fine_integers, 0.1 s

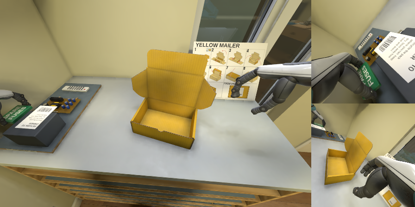R 467 -160 1097, -3 25 -97, 75 65 14, 48, tips 15 15 124, 21 78 125, 4 78 125. L 342 650 962, -3 14 -99, -98 -19 0, 86, tips 15 2 125, 21 -100 126, 4 -98 125. Base. Head 14 43. Camera 170 21 1313, 71 18 -68, 25 -97 0
46724,-16016,109670,-12216,-27307,-3227,4772,1487,1518,12407,2119,7808,12511,423,7773,12505,34250,65019,96199,-23568,19367,1669,8550,1495,175,12500,2071,-9968,12615,362,-9783,12525,0,0,0,2514,7484

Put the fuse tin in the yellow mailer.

46728,-16013,109657,-12215,-27307,-3226,4776,1472,1508,12404,2115,7815,12507,419,7840,12474,34251,65015,96853,-23570,19368,1669,7100,1538,-2195,12575,2015,-8723,12865,397,-8755,12515,-5,0,0,2519,7482
